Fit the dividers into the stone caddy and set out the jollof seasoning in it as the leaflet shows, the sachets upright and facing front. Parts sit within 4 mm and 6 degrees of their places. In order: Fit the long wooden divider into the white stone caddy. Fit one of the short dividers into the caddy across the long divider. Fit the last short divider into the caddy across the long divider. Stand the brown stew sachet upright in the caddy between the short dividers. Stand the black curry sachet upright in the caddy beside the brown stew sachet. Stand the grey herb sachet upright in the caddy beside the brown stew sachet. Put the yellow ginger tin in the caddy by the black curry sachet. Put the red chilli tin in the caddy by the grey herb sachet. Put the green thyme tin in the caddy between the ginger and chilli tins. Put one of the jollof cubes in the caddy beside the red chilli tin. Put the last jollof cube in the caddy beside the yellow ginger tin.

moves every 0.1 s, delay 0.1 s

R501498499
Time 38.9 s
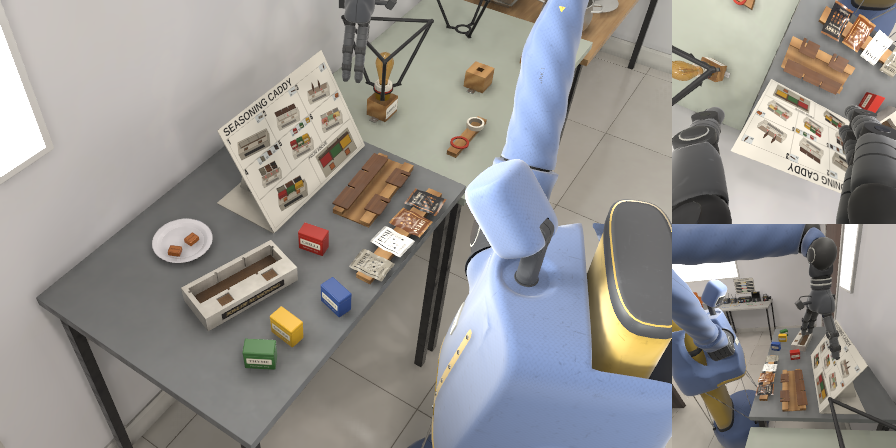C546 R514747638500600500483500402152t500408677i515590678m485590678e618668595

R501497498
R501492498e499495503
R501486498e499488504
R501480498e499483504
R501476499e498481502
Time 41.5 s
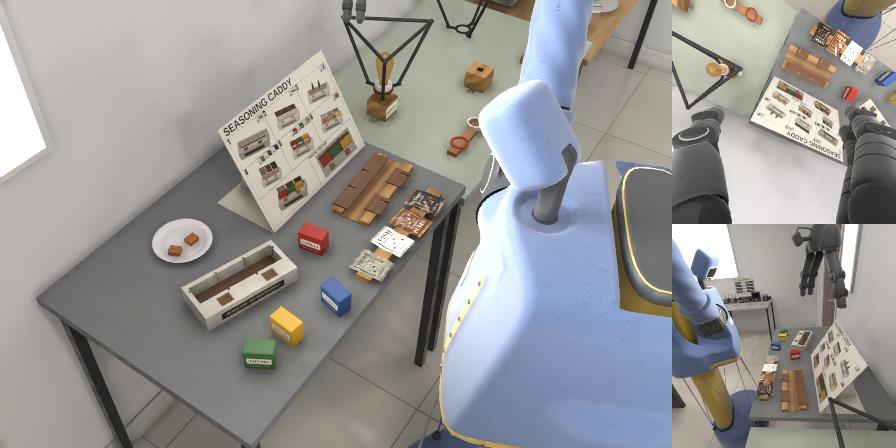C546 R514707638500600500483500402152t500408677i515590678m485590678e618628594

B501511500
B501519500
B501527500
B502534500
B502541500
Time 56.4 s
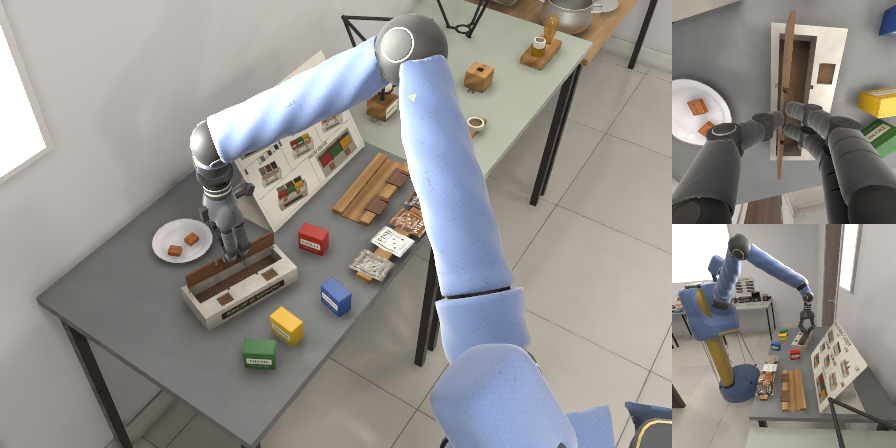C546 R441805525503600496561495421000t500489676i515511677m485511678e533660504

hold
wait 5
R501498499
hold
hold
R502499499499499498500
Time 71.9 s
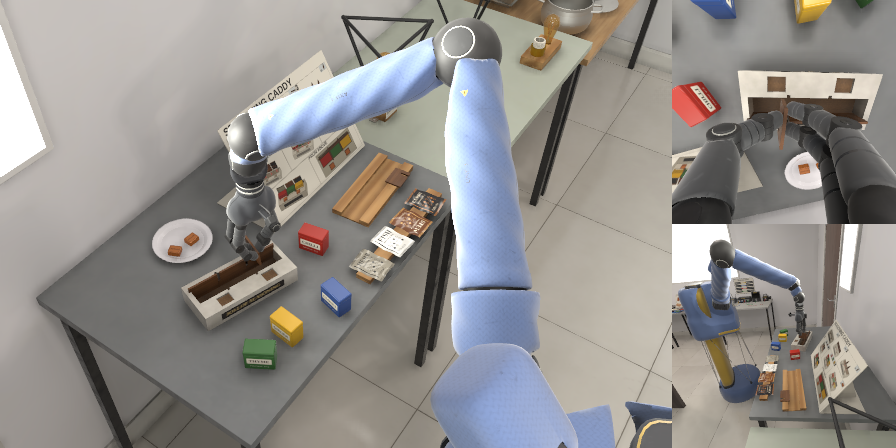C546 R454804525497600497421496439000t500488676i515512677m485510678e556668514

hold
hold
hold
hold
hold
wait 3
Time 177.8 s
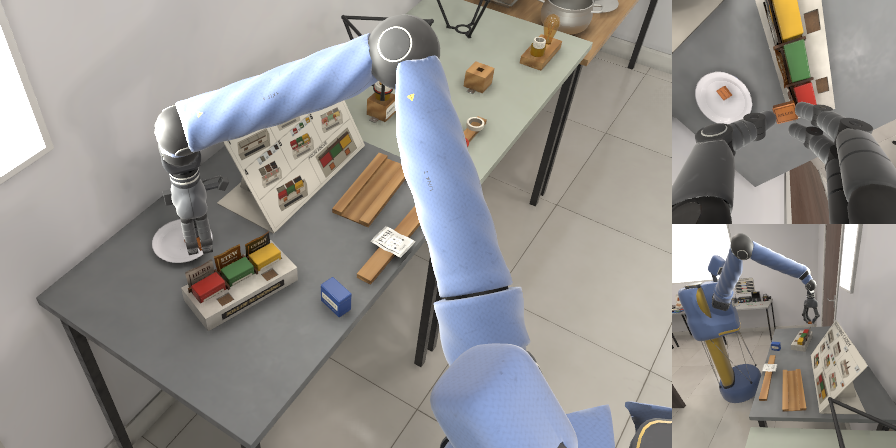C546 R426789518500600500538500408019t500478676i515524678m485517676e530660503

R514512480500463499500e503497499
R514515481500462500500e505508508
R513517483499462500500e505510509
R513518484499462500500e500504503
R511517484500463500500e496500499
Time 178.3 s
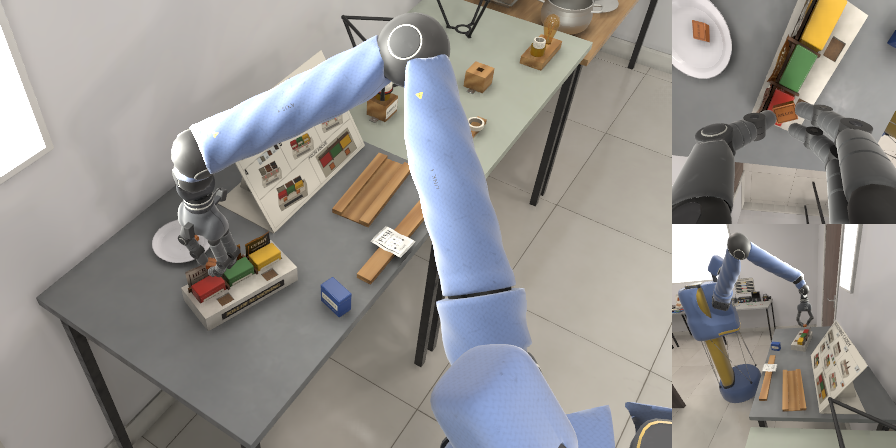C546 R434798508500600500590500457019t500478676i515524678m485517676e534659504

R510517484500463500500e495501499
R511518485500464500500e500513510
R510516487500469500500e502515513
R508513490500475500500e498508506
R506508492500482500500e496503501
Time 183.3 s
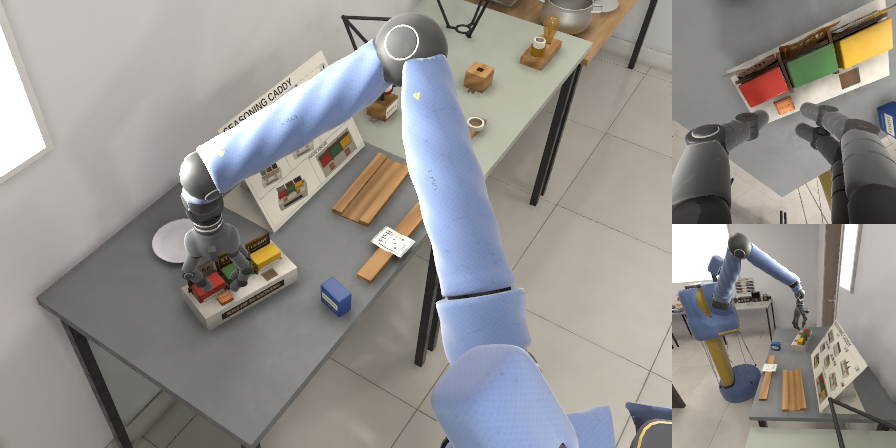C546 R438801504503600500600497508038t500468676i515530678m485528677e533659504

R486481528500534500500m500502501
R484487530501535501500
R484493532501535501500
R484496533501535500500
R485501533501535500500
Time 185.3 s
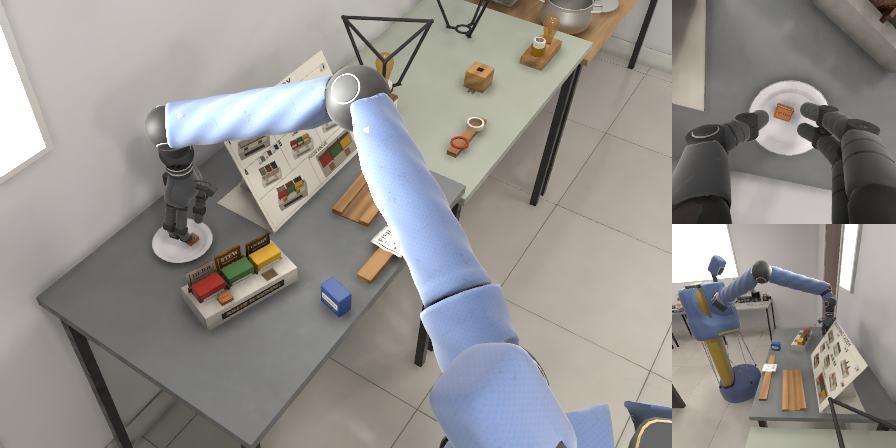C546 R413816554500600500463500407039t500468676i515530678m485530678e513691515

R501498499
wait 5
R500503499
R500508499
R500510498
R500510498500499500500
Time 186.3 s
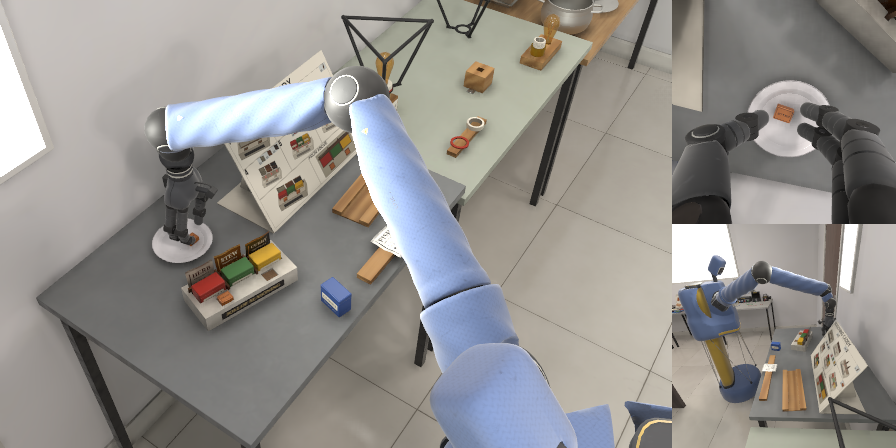C546 R413819555500600500463500407039t500468676i515530678m485530678e512693516

R501511499
R501511499t500504500i500496500m500497500
R501508499t500502500i500498500m500498500
R501504499t500502500i500497500m500497500
Rt500502500
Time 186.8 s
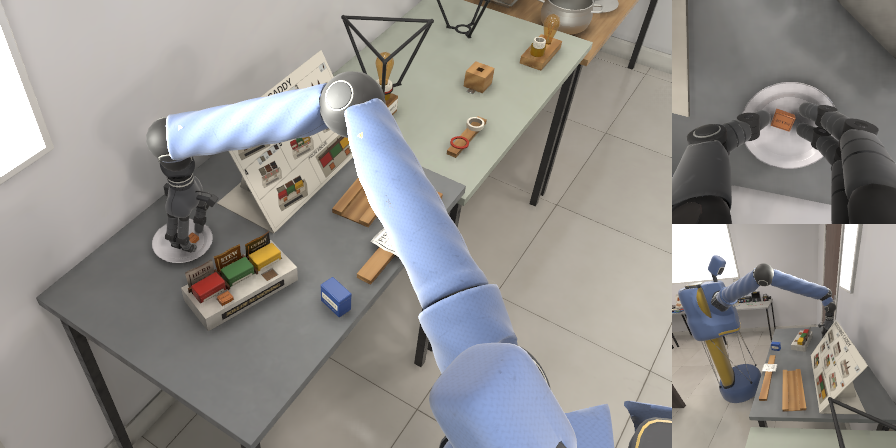C546 R413825555500600500464500407035t500471676i515528678m485528678e510696516

R501499498t500505499i500496499m500496499
Rt500501500i500499500m500499500
Rt500503499i500496499m500496499
Rt500500501i500499500m500500501
Rt500503500i500498500m500498500
Rt500503501i500496501m500496501
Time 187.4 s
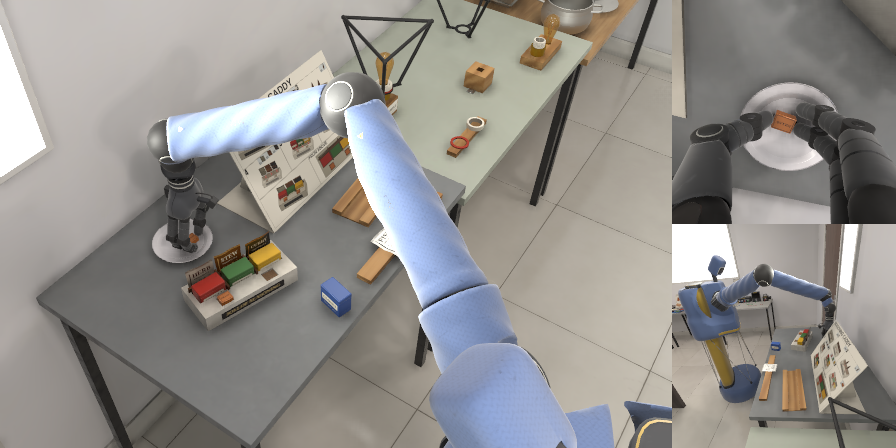C546 R413825554500600500464500407028t500474676i515524677m485524678e510696516

Rt500504500m500495500
Rt500499500i500495500m500500499
Rt500502499i500500499m500498499
Rt500506498i500499498m500496498
R501498499t500509497i500497498m500493498
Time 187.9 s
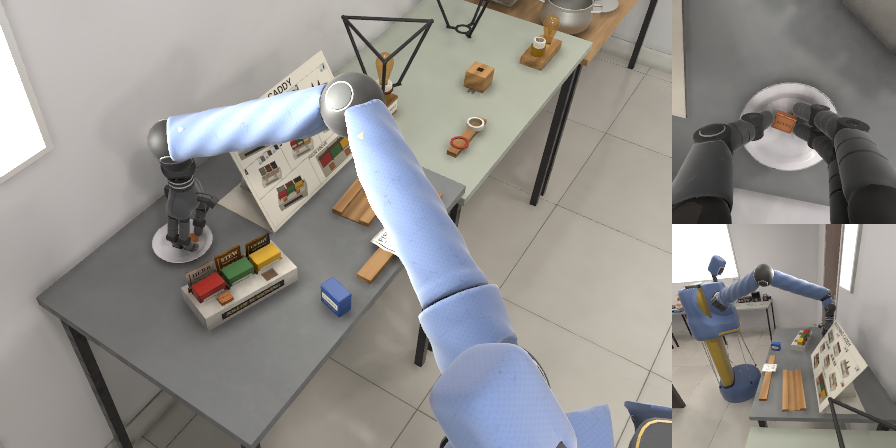C546 R413825554500600500464500407024t500476676i515520678m485524678e510696516

Rt500507498
Rm500492498
hold
hold
R503485497e501501501
R507470494
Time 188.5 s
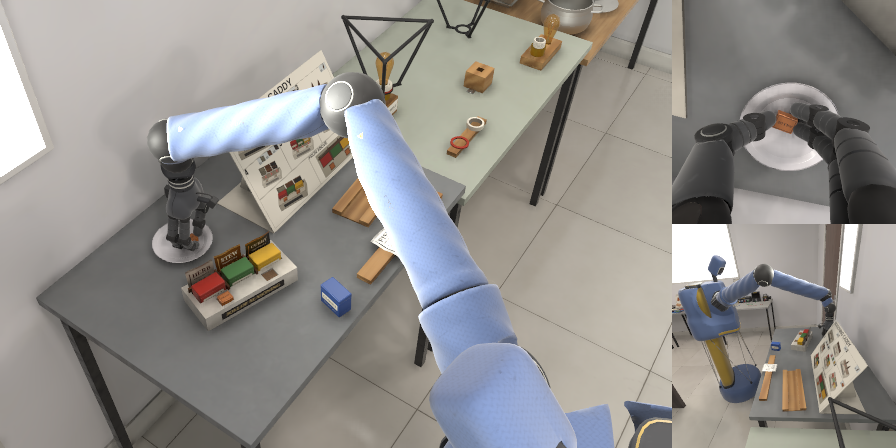C546 R413825554500600500464500407020t500478676i515517676m485524678e512695517

R519460487500502500500
R530458479500504500500
R536460474500505500500
R538464472500505499500
R540470470499506499500
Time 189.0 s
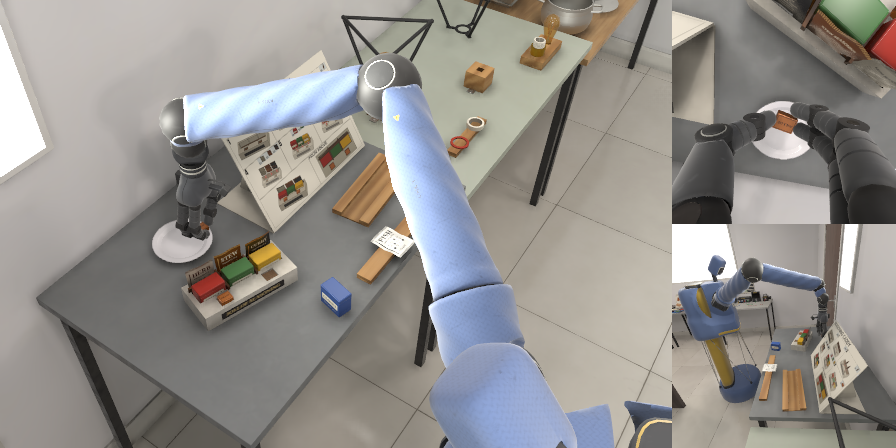C546 R424806546499600501459500409020t500478676i515517676m485524678e529687520

R542475468499506499500
R545483466499506498500e543510511
R546491463499507498500
R546504464499506498500
R543515468499505498500
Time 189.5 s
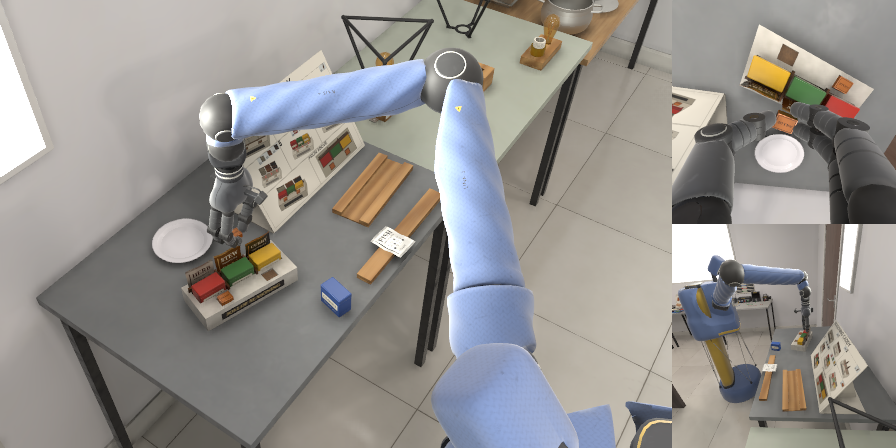C546 R448795529499600501449500414020t500478676i515517676m485524678e557690526

R534525477499505499500e526524509
R525530486499503499500e516509503
R516525493499502499500e507495498
R510516496e501487495
R506507498e499492497
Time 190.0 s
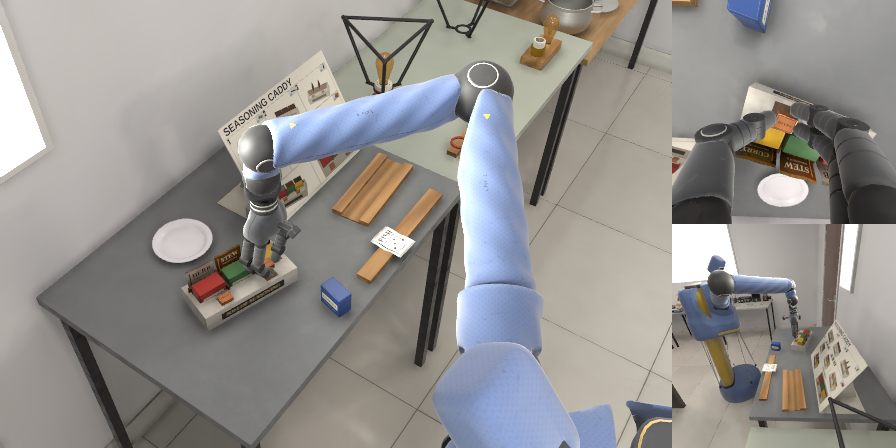C546 R465809519499600501442500418020t500478676i515517676m485524678e570695528

hold
hold
hold
hold
hold
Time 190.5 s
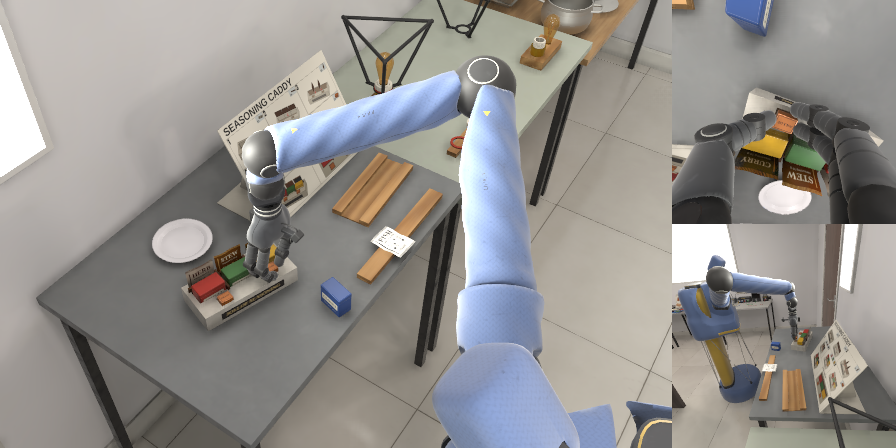C546 R466810519500600500442500418020t500478676i515517676m485524678e570694528

hold
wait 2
R499502501497498498500e490492497
R497506504493496496500e480482493
R497506503492496495500e476486494
R498505502492499495500e479496498
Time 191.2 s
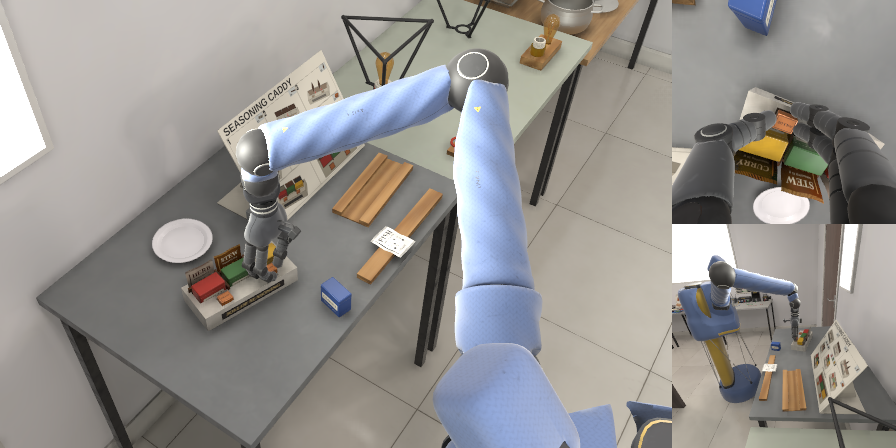C546 R464813520506600492446496416020t500478676i515517676m485524678e563688525

R500504501495500497500
R501502500
R501500500
R501501500501500501500
R502501498506500505500
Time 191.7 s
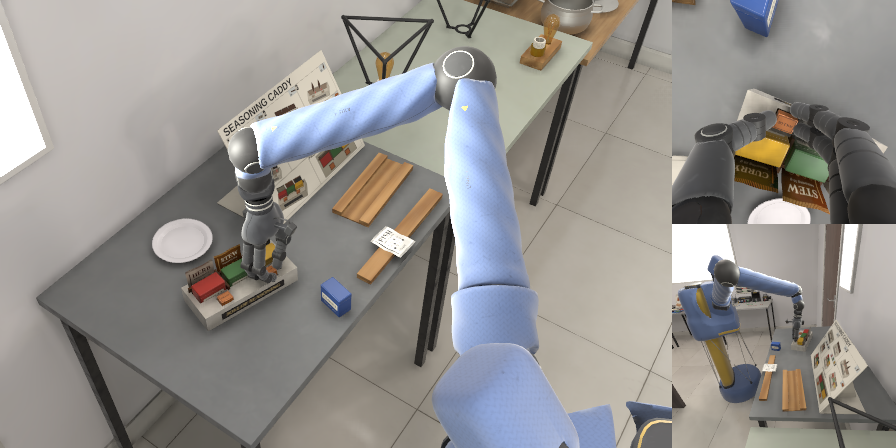C546 R464814521508599488446494416019t500479676i515517676m485524678e560688525

R503501496511500508500
R503501496508500506500
R501500497
Ri500499500m500491497
hold
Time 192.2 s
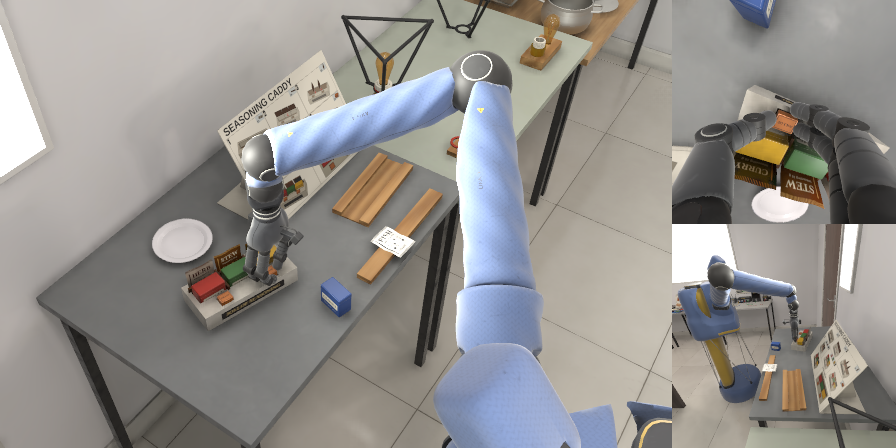C546 R465815520500600498447498415020t500478676i515517676m485524678e567691526

Rt500504499m500493498
Rt500501500i500501500m500498500
Rt500499500m500501500
Rt500498500i500503500m500502500
Rt500496500i500504500m500504500
Rt500496500i500504500
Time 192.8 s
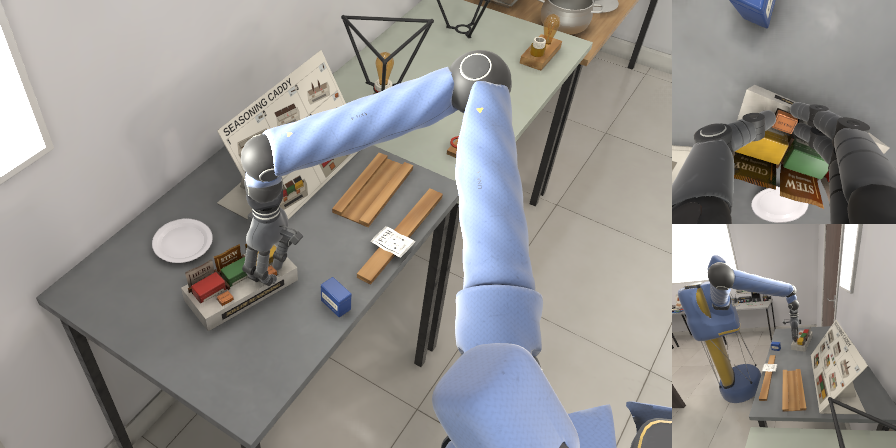C546 R465815520500600498447498415022t500477676i515518676m485525678e567691526

Ri500503500m500504500
Rt500497500
Rm500503500
Rt500497501m500503501
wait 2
R501487499t500487501i500512501m500511500
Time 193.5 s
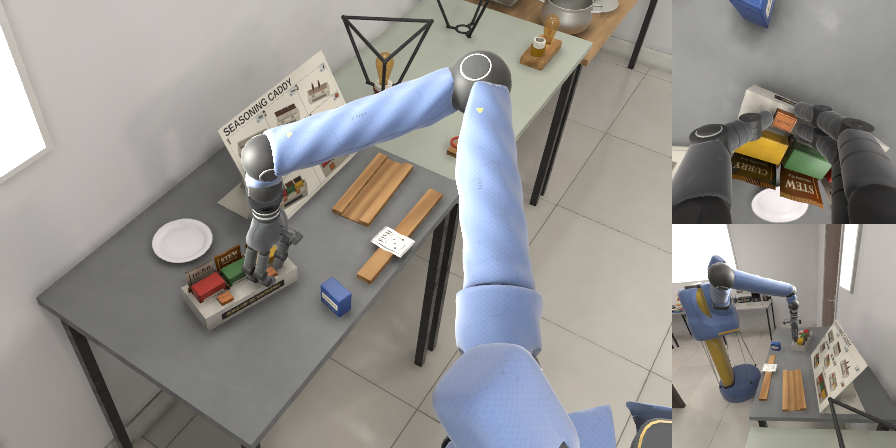C546 R465815520500600498447498415029t500473676i515522676m485529678e567691526

R502473497t500479501i500517502m500518500
R504460493t500486500i500516501m500511499e507474488
R508453488t500495500m500503500e509461481
R511449484i500504500e514466482
R513451484t500502500e516474485
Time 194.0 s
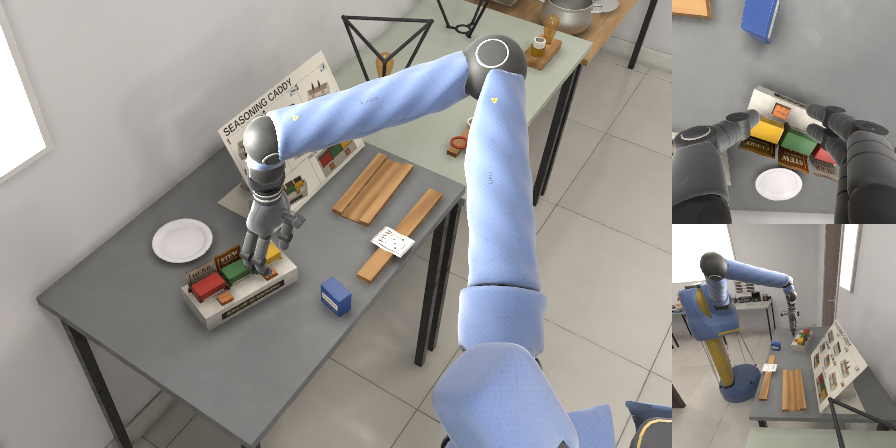C546 R467797517500600499447499416061t500457677i515539678m485542678e572679521

R512460486e512468480
R509467488e508467479
R507476490e506481487
R504484493
R502492497
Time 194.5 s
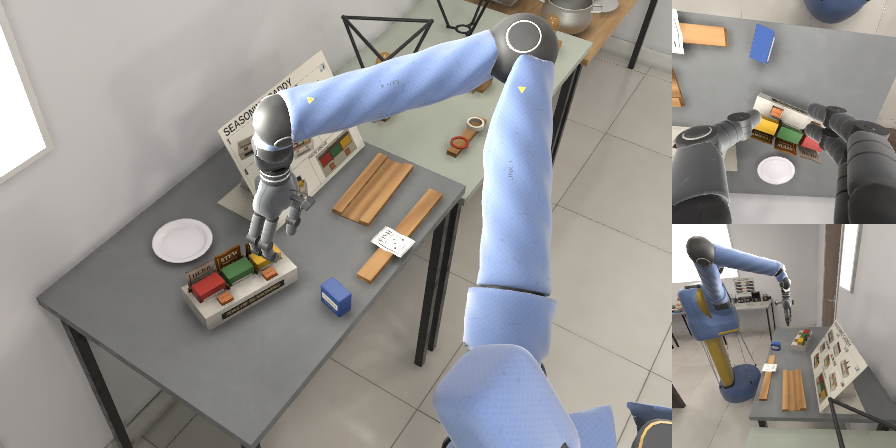C546 R472779510500600499447499415060t500458677i515540678m485541678e579663511

hold
hold
hold
hold
hold
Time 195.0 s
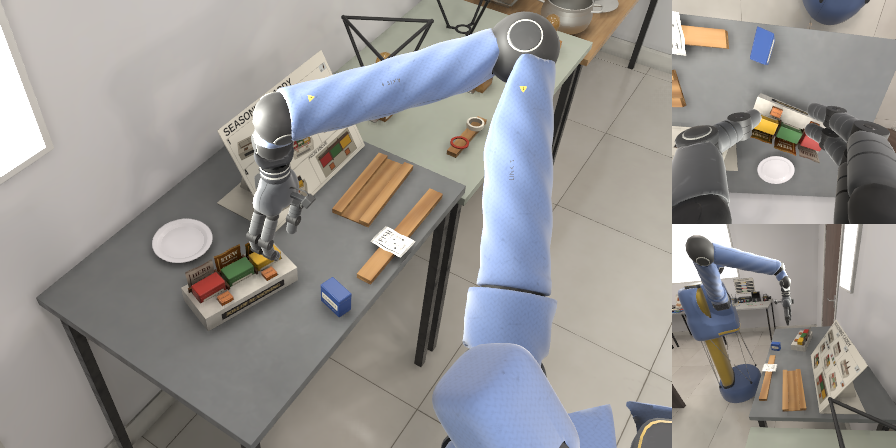C546 R472778510500600498447499415060t500458677i515540678m485541678e579662510

hold
hold
hold
hold
hold
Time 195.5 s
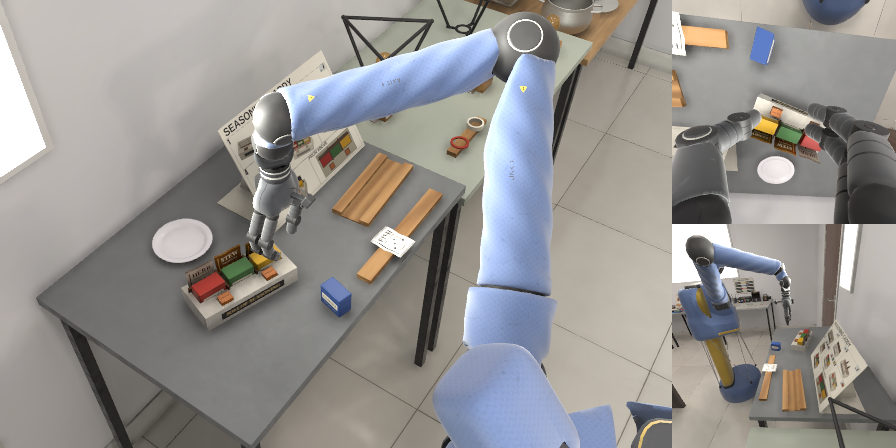C546 R472778510500600498447499415060t500458677i515540678m485541678e579663510

done
